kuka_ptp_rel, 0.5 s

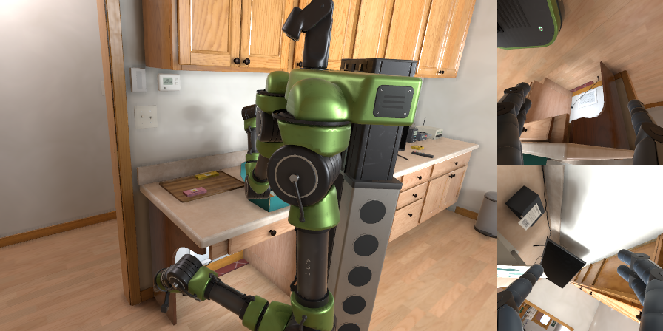R joints 82 28 122 -42 -108 -25, 36 -826 1101, -28 -95 -15, 55 -28 79, 100, tips 0 -59 145, 12 58 146, -12 58 146. L joints -29 -14 114 16 -50 -153, 380 -58 687, -10 -57 -82, 98 -18 0, 126, tips 0 75 145, 12 -74 147, -12 -74 147. Torso joints 482. Base. Camera 223 775 1413, -6 -95 -32, -100 4 5

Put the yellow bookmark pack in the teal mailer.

R: PTP_REL {A1 -10.10, A2 6.26, A3 -19.05, A4 10.80, A5 2.59, A6 55.56}
R: GRIP(99.4)
